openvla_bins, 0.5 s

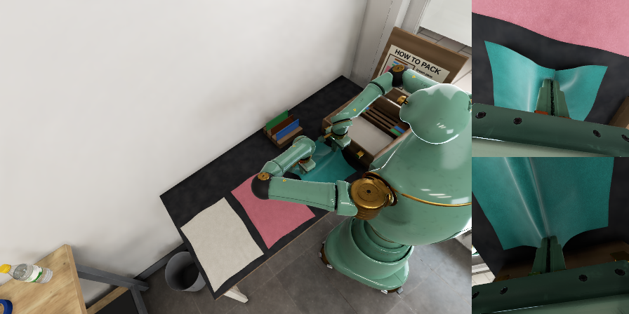R 483 -40 1271, 18 53 83, -53 -66 53, 3. L 318 66 1240, 19 53 83, -52 -66 54, 2. Base. Camera 1203, -19 -53 -83

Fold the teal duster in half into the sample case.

110 83 54 131 133 134 12 109 80 56 128 131 134 11 128 128 128
